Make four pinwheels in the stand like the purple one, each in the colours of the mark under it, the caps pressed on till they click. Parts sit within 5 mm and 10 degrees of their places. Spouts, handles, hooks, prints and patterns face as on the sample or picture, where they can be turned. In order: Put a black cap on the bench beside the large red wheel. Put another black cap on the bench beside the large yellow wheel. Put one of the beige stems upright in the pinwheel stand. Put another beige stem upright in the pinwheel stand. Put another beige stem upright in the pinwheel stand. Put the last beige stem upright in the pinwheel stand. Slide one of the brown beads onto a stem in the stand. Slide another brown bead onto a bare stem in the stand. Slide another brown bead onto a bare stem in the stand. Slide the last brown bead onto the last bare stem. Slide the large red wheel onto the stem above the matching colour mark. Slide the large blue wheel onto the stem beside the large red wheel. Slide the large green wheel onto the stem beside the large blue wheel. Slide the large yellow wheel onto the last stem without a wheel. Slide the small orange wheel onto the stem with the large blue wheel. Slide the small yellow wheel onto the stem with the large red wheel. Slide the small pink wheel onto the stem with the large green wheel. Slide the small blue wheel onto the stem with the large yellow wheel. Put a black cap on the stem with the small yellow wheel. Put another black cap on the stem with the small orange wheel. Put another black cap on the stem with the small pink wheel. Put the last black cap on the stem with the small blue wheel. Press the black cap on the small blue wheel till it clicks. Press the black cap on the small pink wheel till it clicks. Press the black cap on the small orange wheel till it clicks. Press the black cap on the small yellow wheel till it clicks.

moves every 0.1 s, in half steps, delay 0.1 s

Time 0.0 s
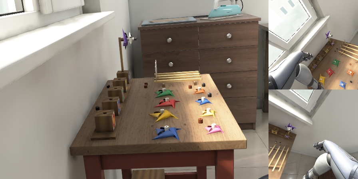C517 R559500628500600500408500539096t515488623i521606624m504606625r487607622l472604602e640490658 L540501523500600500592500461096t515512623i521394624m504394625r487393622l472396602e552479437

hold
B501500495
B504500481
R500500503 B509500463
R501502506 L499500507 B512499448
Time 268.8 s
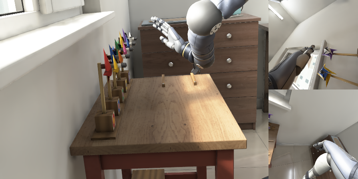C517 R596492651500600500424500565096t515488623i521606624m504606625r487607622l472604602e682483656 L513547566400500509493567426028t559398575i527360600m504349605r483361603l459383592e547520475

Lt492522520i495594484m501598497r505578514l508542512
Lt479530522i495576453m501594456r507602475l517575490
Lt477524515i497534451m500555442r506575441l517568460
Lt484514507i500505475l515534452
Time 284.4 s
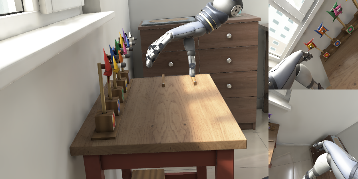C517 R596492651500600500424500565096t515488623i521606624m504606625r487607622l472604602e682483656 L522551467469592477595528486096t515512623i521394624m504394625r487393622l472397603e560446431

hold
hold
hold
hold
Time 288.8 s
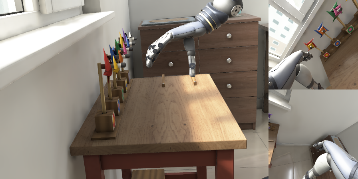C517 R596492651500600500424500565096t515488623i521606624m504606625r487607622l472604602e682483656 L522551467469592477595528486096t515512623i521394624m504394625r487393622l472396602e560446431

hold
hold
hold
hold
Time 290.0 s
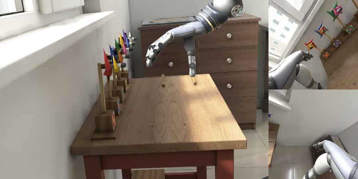C517 R596492651500600500424500565096t515488623i521606624m504606625r487607622l472604602e682483656 L522551467469592477595528486096t515512623i521394624m504394625r487393622l472396602e560446431

hold
hold
hold
hold
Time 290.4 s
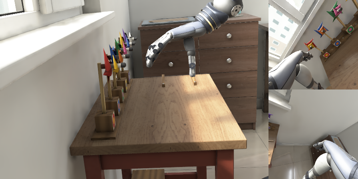C517 R596492651500600500424500565096t515488623i521606624m504606625r487607622l472604602e682483656 L522551467469592477595528486096t515512623i521394624m504394625r487393622l472396602e560446431

hold
hold
hold
hold
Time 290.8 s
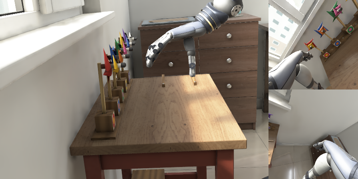C517 R596492651500600500424500565096t515488623i521606624m504606625r487607622l472604602e682483656 L522551467469592477595528486096t515512623i521394624m504394625r487393622l472396602e560446431

hold
hold
hold
hold
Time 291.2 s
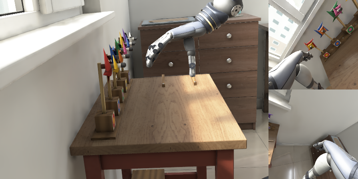C517 R596492651500600500424500565096t515488623i521606624m504606625r487607622l472604602e682483656 L522551467469592477595528486096t515512623i521394624m504394625r487393622l472396602e560446431

hold
hold
hold
hold
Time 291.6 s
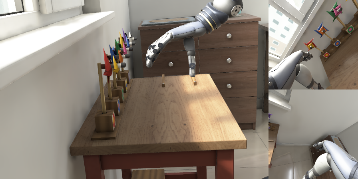C517 R596492651500600500424500565096t515488623i521606624m504606625r487607622l472604602e682483656 L522551467469592477595528486096t515512623i521394624m504394625r487393622l472396602e560446431

hold
hold
hold
hold
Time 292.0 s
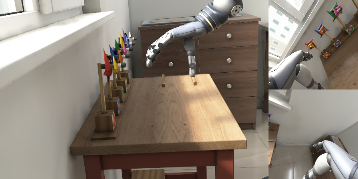C517 R596492651500600500424500565096t515488623i521606624m504606625r487607622l472604602e682483656 L522551467469592477595528486096t515512623i521394624m504394625r487393622l472396602e560446431

hold
hold
hold
hold
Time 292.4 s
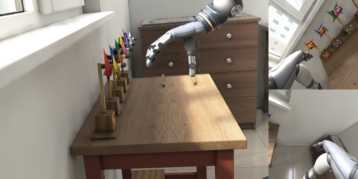C517 R596492651500600500424500565096t515488623i521606624m504606625r487607622l472604602e682483656 L522551467469592477595528486096t515512623i521394624m504394625r487393622l472396602e560446431

hold
hold
hold
hold
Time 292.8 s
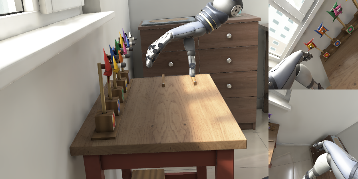C517 R596492651500600500424500565096t515488623i521606624m504606625r487607622l472604602e682483656 L522551467469592477595528486096t515512623i521394624m504394625r487393622l472396602e560446431

hold
hold
hold
hold
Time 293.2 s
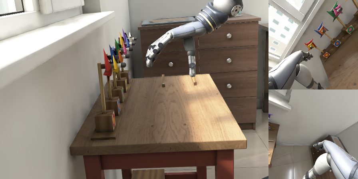C517 R596492651500600500424500565096t515488623i521606624m504606625r487607622l472604602e682483656 L522551467469592477595528486096t515512623i521394624m504394625r487393622l472396602e560446431

hold
hold
hold
hold
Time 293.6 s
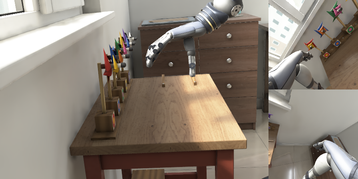C517 R596492651500600500424500565096t515488623i521606624m504606625r487607622l472604602e682483656 L522551467469592477595528486096t515512623i521394624m504394625r487393622l472396602e560446431

hold
hold
hold
hold
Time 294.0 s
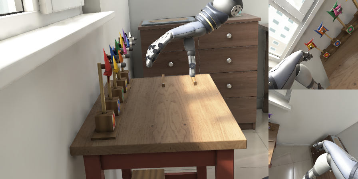C517 R596492651500600500424500565096t515488623i521606624m504606625r487607622l472604602e682483656 L522551467469592477595528486096t515512623i521394624m504394625r487393622l472396602e560446431

hold
hold
hold
hold
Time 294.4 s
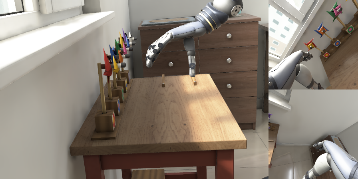C517 R596492651500600500424500565096t515488623i521606624m504606625r487607622l472604602e682483656 L522551467469592477595528486096t515512623i521394624m504394625r487393622l472396602e560446431

hold
hold
hold
hold
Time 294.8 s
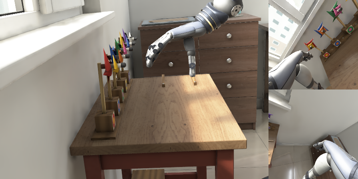C517 R596492651500600500424500565096t515488623i521606624m504606625r487607622l472604602e682483656 L522551467469592477595528486096t515512623i521394624m504394625r487393622l472396602e560446431

hold
hold
hold
hold
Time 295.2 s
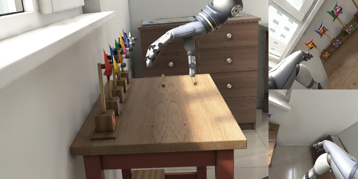C517 R596492651500600500424500565096t515488623i521606624m504606625r487607622l472604602e682483656 L522551467469592477595528486096t515512623i521394624m504394625r487393622l472396602e560446431

hold
hold
hold
hold
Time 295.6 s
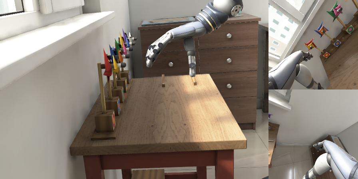C517 R596492651500600500424500565096t515488623i521606624m504606625r487607622l472604602e682483656 L522551467469592477595528486096t515512623i521394624m504394625r487393622l472396602e560446431

hold
hold
hold
hold
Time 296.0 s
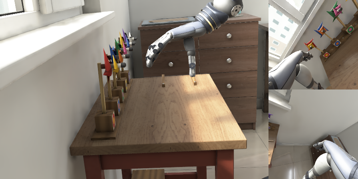C517 R596492651500600500424500565096t515488623i521606624m504606625r487607622l472604602e682483656 L522551467469592477595528486096t515512623i521394624m504394625r487393622l472396602e560446431

hold
hold
hold
hold
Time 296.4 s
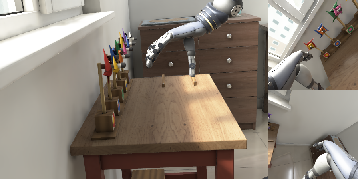C517 R596492651500600500424500565096t515488623i521606624m504606625r487607622l472604602e682483656 L522551467469592477595528486096t515512623i521394624m504394625r487393622l472396602e560446431

hold
hold
hold
hold
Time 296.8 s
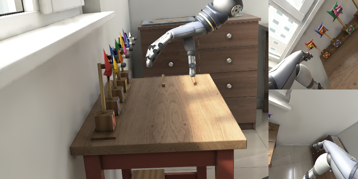C517 R596492651500600500424500565096t515488623i521606624m504606625r487607622l472604602e682483656 L522551467469592477595528486096t515512623i521394624m504394625r487393622l472396602e560446431

hold
hold
hold
hold
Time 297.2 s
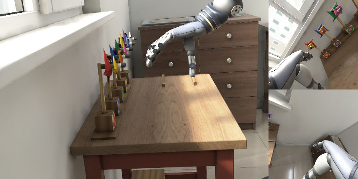C517 R596492651500600500424500565096t515488623i521606624m504606625r487607622l472604602e682483656 L522551467469592477595528486096t515512623i521394624m504394625r487393622l472396602e560446431

hold
hold
hold
hold
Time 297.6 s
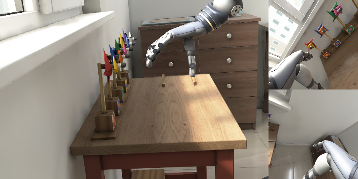C517 R596492651500600500424500565096t515488623i521606624m504606625r487607622l472604602e682483656 L522551467469592477595528486096t515512623i521394624m504394625r487393622l472396602e560446431

hold
hold
hold
hold
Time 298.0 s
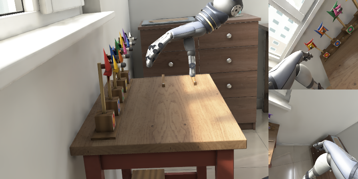C517 R596492651500600500424500565096t515488623i521606624m504606625r487607622l472604602e682483656 L522551467469592477595528486096t515512623i521394624m504394625r487393622l472396602e560446431

hold
hold
hold
hold
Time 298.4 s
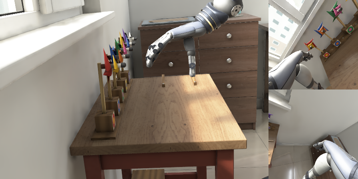C517 R596492651500600500424500565096t515488623i521606624m504606625r487607622l472604602e682483656 L522551467469592477595528486096t515512623i521394624m504394625r487393622l472396602e560446431

hold
hold
hold
hold
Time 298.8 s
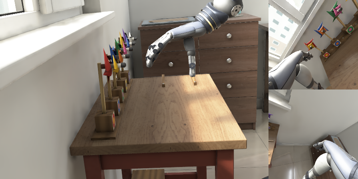C517 R596492651500600500424500565096t515488623i521606624m504606625r487607622l472604602e682483656 L522551467469592477595528486096t515512623i521394624m504394625r487393622l472396602e560446431

hold
hold
hold
hold
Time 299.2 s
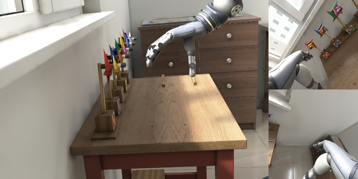C517 R596492651500600500424500565096t515488623i521606624m504606625r487607622l472604602e682483656 L522551467469592477595528486096t515512623i521394624m504394625r487393622l472396602e560446431

hold
hold
hold
hold
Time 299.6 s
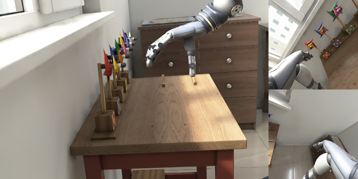C517 R596492651500600500424500565096t515488623i521606624m504606625r487607622l472604602e682483656 L522551467469592477595528486096t515512623i521394624m504394625r487393622l472396602e560446431

hold
hold
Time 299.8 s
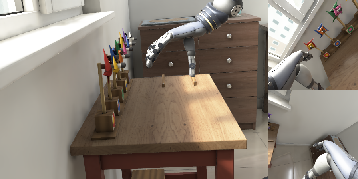C517 R596492651500600500424500565096t515488623i521606624m504606625r487607622l472604602e682483656 L522551467469592477595528486096t515512623i521394624m504394625r487393622l472396602e560446431

hold
hold
hold
hold
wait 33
done
